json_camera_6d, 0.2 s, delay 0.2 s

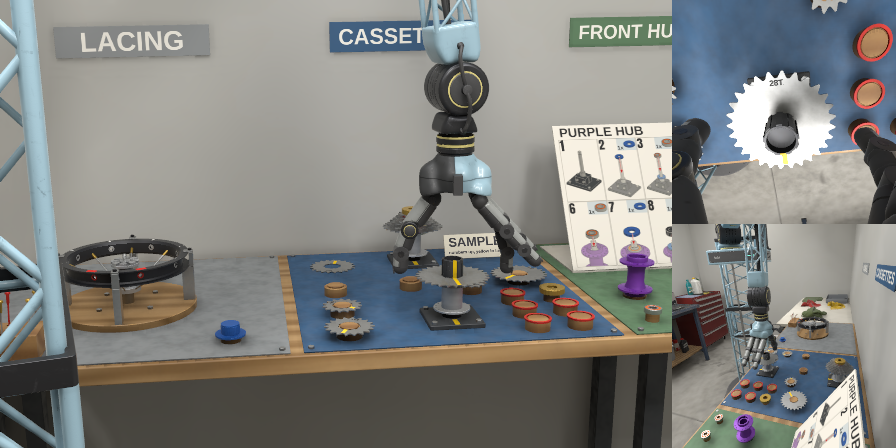R 191 59 1380, 2 97 24, 100 -1 -6, 147, tips 0 -87 176, 30 125 157, 0 84 178, -30 123 158. Base. Camera 489, -2 -97 -24
{"arm": {"position": [0.191, 0.059, 1.380], "rotation": [0.060, -0.241, 0.969, 0.998, -0.009, -0.064], "gripper": 0.147, "thumb": [0.000, -0.087, 0.176], "index": [0.030, 0.125, 0.157], "middle": [0.000, 0.084, 0.178], "ring": [-0.030, 0.123, 0.158]}, "base": [0.000, 0.000, 0.000]}

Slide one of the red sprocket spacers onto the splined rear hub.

{"arm": {"position": [0.197, 0.034, 1.372], "rotation": [0.152, -0.241, 0.959, 0.988, 0.012, -0.154], "gripper": 0.119, "thumb": [0.000, -0.074, 0.176], "index": [0.030, 0.125, 0.157], "middle": [0.000, 0.067, 0.178], "ring": [-0.030, 0.124, 0.157]}, "base": [0.000, 0.000, 0.000]}
